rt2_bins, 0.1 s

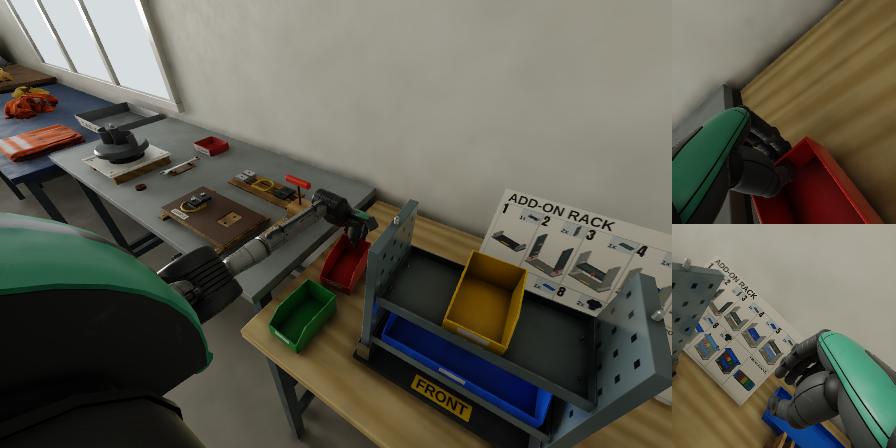R 427 -340 316, 37 12 -92, 88 28 39, 22, tips 15 28 125, 21 65 126, 4 65 125, -13 65 121, -27 67 109. L 616 366 58, 0 0 -100, -100 1 0, 0, tips 16 -38 124, 21 -52 125, 4 -51 125, -13 -49 121, -28 -49 109. Base. Head 36 38. Camera 82 50 633, 63 46 -63, 58 -81 -2

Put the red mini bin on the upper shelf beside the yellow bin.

0 128 128 128 128 128 128 197 128 128 128 128 128 128 128 128 128 128 128 128 128 128 128 128 128 139 128 128 128 255 128 128 128 128 128 128 128 128 128 128 128 128 128 128 128 128 128 128 128 128
